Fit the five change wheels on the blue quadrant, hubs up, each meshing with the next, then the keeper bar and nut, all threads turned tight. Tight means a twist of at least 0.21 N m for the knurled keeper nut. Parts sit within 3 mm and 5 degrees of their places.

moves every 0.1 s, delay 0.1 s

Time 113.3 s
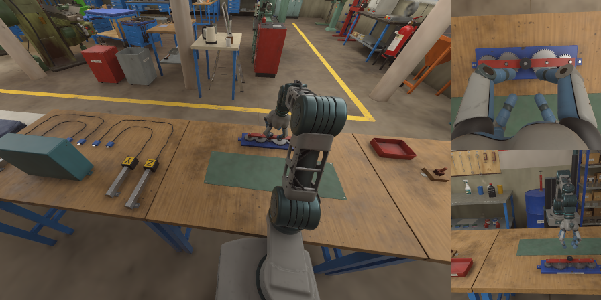C547 R565641413504595531559522422060t500460658i539500657m500539657r461500657e554556329

R493487456522499496500
R494489461520499497500
R496493472515500498500
R498496482509500498500
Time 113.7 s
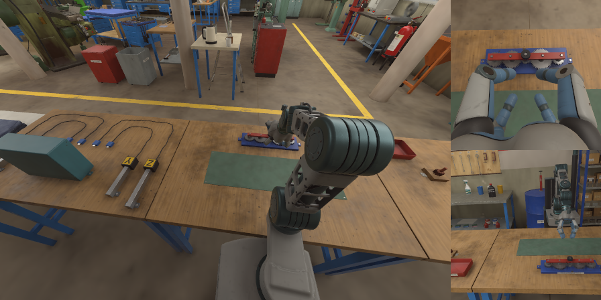C547 R563635397508580560562543434060t500460658i539500657m500539657r461500657e550549298

R499498492
R499500497500500500500
hold
hold
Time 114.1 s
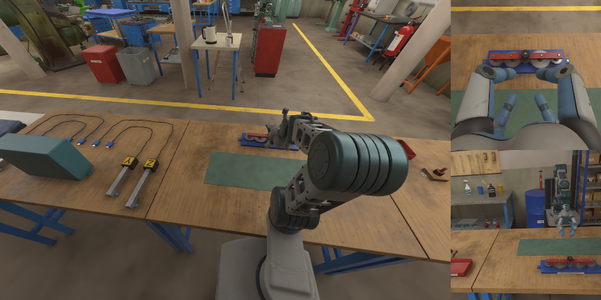C547 R562634394509576564562545436060t500460658i539500657m500539657r461500657e549549289

hold
hold
hold
hold
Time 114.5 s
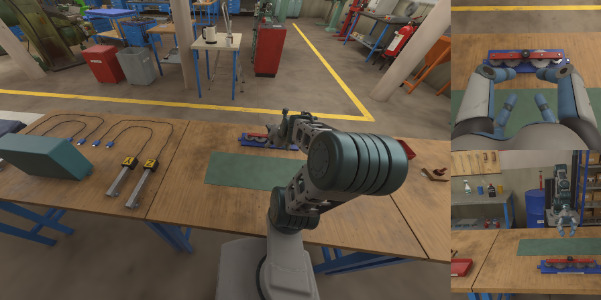C547 R562634394509577564562545436060t500460658i539500657m500539657r461500657e549549289

hold
hold
hold
hold
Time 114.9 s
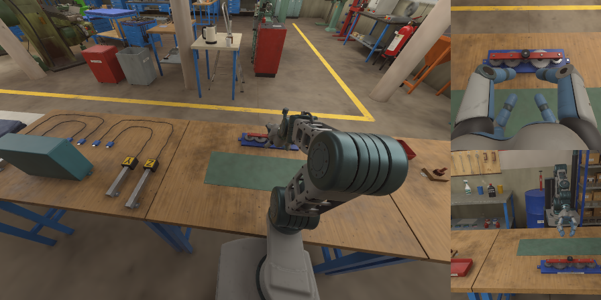C547 R562634394509577564562545436060t500460658i539500657m500539657r461500657e549549289

done
